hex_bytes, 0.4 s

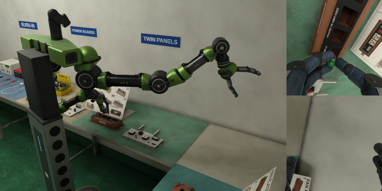R 497 464 1160, 81 58 -11, 58 -81 -8, 126, tips 0 -75 146, 12 73 146, -12 74 147. L -297 883 1712, 34 93 11, 30 -22 93, 2, tips 0 9 145, 12 -10 147, -12 -9 147. Base. Camera 1831, -1 41 91, 100 2 0

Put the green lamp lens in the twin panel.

7FE7FC803800800800000800800800800800800800800800BF59807ABA82A567F0FFF800800800800800800800800800800800800
